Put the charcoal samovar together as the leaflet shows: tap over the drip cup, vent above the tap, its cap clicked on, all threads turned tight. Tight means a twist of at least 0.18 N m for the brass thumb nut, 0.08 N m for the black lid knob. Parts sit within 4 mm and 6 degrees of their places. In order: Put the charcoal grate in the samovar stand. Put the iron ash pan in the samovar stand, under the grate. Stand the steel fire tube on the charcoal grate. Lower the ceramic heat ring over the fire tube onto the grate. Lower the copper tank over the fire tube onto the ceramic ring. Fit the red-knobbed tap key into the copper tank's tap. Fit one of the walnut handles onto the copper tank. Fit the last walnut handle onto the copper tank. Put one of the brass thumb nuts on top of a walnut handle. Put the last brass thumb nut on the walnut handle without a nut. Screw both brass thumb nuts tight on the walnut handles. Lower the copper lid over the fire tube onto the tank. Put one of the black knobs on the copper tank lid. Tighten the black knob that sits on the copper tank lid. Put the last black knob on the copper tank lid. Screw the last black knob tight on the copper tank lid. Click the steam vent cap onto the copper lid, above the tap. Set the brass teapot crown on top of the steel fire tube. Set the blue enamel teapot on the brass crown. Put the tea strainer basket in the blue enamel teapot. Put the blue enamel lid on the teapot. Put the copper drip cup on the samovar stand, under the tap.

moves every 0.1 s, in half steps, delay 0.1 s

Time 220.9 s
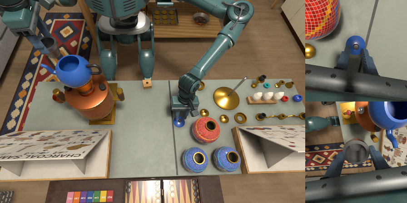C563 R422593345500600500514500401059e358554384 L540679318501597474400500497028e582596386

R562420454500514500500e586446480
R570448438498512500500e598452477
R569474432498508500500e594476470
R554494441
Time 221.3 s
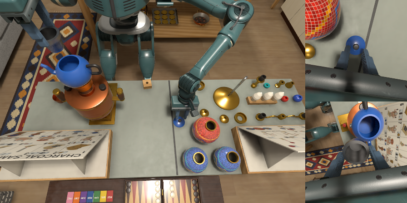C563 R436577334500600501504501400059e376543380 L540679318501597474400500497028e582596386

R537506456
R519508474
R510506486
hold
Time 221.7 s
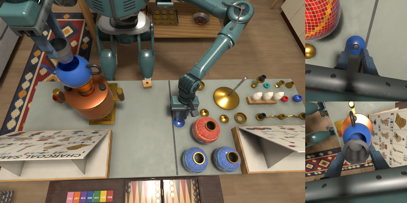C563 R443578326500600501503501400059e389543374 L540679318501597474400500497028e582597386

R502502498
hold
hold
R498514500500502498500
R496526501
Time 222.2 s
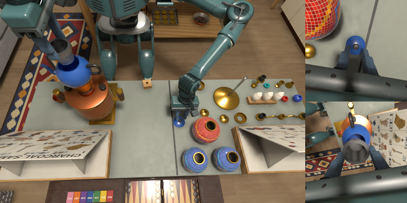C563 R443578326500600500503500400059e390543374 L540679318501597474400500497028e582596386

R496526499502500498500
R498524498
R500532500
R500538500
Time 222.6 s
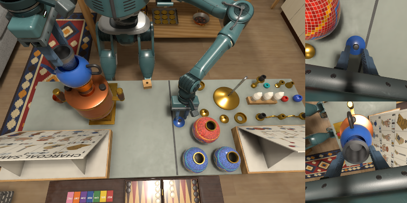C563 R442584326501600501503501400059e387545373 L540679318501597474400500497028e582596386

R500536500
R500528500
R500518502
R500510500
